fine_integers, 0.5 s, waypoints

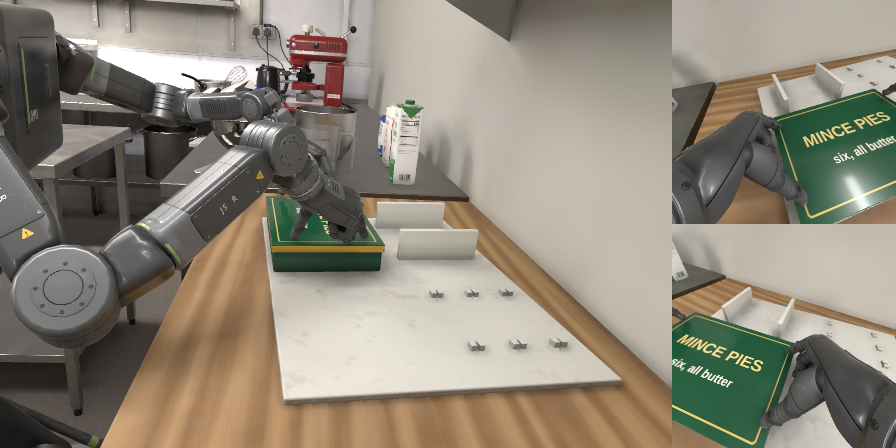R 533 -150 80, 3 49 -87, 100 -6 0, 71, tips 15 -12 123, 16 106 124, 6 43 74, -10 40 66, -21 39 60. L 550 117 80, -3 -49 -87, -100 6 0, 72, tips 16 12 123, 15 -105 124, 6 -44 75, -10 -40 66, -22 -39 60. Base. Camera 333 -933 375, 24 91 -33, 97 -24 7
53343,-14993,8013,-19994,-18825,-5282,7113,1546,-1175,12295,1557,10558,12378,609,4318,7422,-975,4000,6607,-2141,3894,5952,54997,11678,7972,18633,-19841,4905,7172,1554,1223,12303,1544,-10512,12392,599,-4385,7475,-985,-4009,6647,-2157,-3928,5968,0,0,0

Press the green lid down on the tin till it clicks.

53365,-14223,7938,-20015,-18821,-5283,7114,1477,-1220,12311,1542,10567,12392,611,4319,7432,-984,3983,6556,-2120,3896,5956,54887,10776,7966,18599,-19858,4943,7204,1539,1267,12312,1525,-10515,12397,601,-4385,7465,-998,-4001,6676,-2138,-3929,5964,-6,-11,-3
